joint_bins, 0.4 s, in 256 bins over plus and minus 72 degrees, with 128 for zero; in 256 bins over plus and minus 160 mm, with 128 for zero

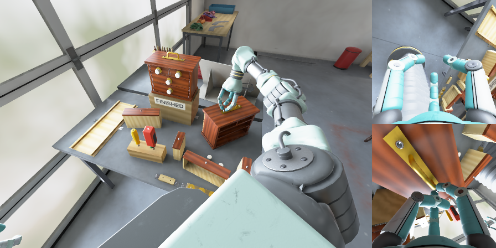R joints 47 66 -30 56 139 -141 -66, 403 -582 1006, -12 36 -93, -22 90 38, 17, tips 0 24 114, 11 8 147, -10 7 147. L joints 60 66 -60 136 105 -104 -88, 405 268 1050, 28 -14 -95, 95 -8 29, 43, tips 0 30 147, 26 -15 147, -26 -15 147. Torso joints 475. Base. Head -40 47. Camera 86 -52 1511, 52 -44 -73, -64 -77 0

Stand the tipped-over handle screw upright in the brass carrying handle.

127 129 128 130 129 129 128 24 128 128 128 128 128 128 128 128 128 128 128 128 128 128 128 128 77 128 128 128 128 128 128 128 128 128 128 128 128 128 128 128
